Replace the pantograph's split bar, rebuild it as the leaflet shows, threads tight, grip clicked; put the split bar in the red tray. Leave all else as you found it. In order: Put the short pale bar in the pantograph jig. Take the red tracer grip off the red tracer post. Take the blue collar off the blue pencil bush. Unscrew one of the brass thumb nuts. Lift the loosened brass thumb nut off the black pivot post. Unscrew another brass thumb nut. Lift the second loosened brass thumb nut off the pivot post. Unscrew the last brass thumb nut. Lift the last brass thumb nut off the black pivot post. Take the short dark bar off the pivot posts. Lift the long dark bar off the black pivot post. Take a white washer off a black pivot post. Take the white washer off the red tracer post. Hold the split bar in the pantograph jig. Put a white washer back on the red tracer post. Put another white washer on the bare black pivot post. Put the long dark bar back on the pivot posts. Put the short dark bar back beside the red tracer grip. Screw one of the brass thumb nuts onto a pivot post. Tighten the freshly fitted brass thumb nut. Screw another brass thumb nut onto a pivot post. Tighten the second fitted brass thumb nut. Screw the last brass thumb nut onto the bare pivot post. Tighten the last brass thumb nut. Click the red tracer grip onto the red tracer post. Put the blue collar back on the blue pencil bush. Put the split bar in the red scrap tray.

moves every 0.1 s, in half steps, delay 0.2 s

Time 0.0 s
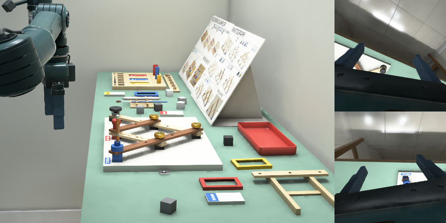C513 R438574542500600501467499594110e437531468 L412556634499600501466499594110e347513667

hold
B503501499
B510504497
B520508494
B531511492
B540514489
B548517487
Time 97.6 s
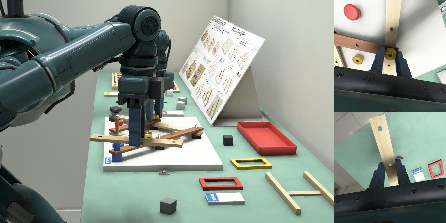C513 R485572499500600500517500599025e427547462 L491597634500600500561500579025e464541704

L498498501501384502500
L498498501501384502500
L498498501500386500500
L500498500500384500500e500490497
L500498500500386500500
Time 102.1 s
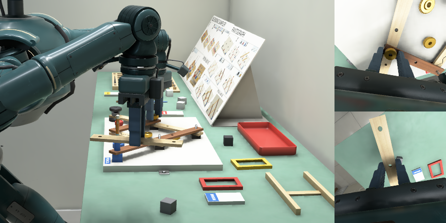C513 R485572499500600500517500599025e427546462 L491597634500600501437500422032e465545704

hold
hold
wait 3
L500502500
hold
hold
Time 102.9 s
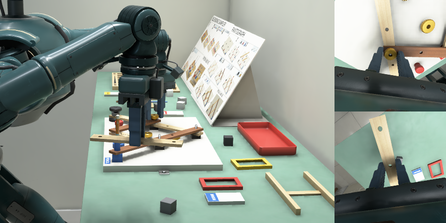C513 R485572499500600500517500599025e428547462 L491597634500600501417500445032e465545704

hold
L500500500500452500488
L500500500500404500500
L500500500500384500500
L500498500500382500500e498490501
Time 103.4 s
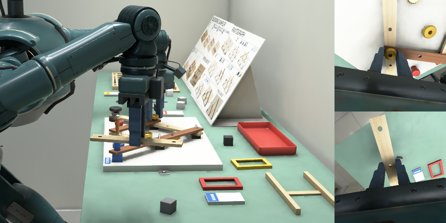C513 R485572499500600500517500599025e428547462 L491597634500600501432500427025e465545704

L500498500500382500500
L500498500500382500500
L500498500500384500500
L500498500500384500500e498490501
L500498500500382500500
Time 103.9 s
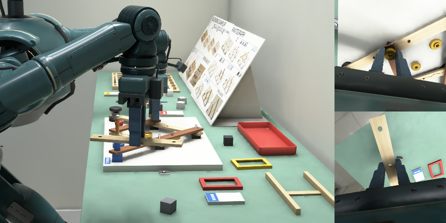C513 R485572499500600500517500599025e428547462 L491597634500600500535500406024e465544704

L500498500501382502500
L500498500501382502500
L500498500500384500500e498492501
L500498500500382500500
L500498500500382500500
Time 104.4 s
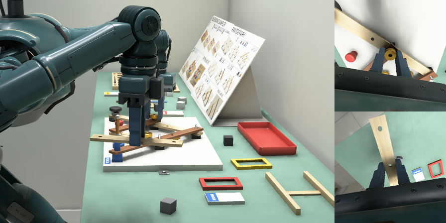C513 R485572499500600500517500599025e428547462 L491597634499600500599501488024e465543704

L500498500500382500500e498494501
L500498500500382500500
L500498500501382502500
L500498500501384502500e500490500
L500498500500382500500
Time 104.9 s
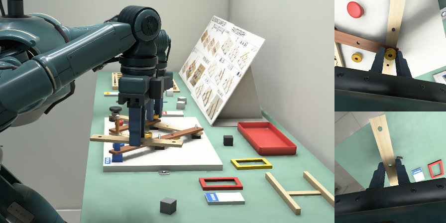C513 R485572499500600500517500599025e427547462 L491597634500600500556500583024e464542705

L500498500500384500500
L500498500500384500500e499488498
L500498500500382500500
L500498500500382500500
L500498500500384500500
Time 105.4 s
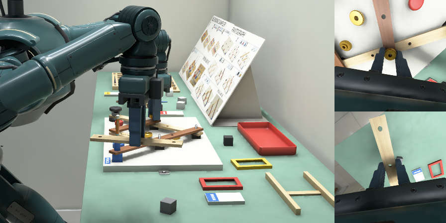C513 R485572499500600500517500599025e427546462 L491597634500600500452500587024e464539704

L500498500500384500500e500492497
L500498500500392500500
L500498500500430500500
hold
L500498500500496500500
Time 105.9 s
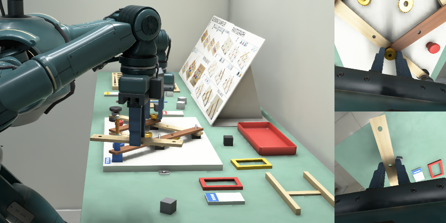C513 R485572499500600500517500599025e428546462 L491597634500600500400500504024e464538704

hold
L500498500500508500510
L500498500500548500507
L498500501500592500500e498498501
L498502501500614500500
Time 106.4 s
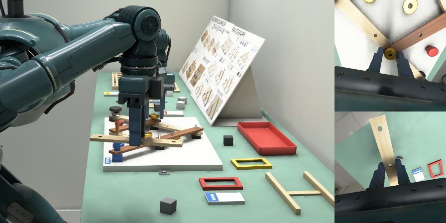C513 R485572499500600500517500599025e428546462 L491596634500600500400500506032e464538704

L500500500500618500500
L500500500500616500500
L501500502500618500500
L500500500500618500500e502504499
L500502500500616500500
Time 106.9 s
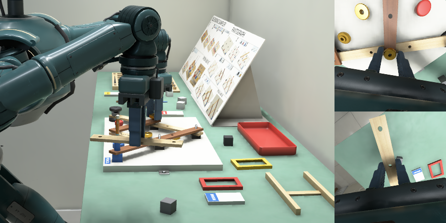C513 R485572499500600500517500599025e427546462 L491596634500600500456500590031e464539704

L500500500500616500500
L500500500500618500500e500500500
L500500500500618500500
L500500500500618500500
L500500500500616500500
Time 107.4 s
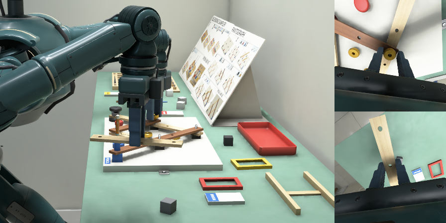C513 R485572499500600500517500599025e427546462 L491597634499600500560500580031e464541704

L500500500500618500500e502504499
L500500500500618500500
L500500500499618498500
L500500500499618498500e498500501
L500500500500616500500
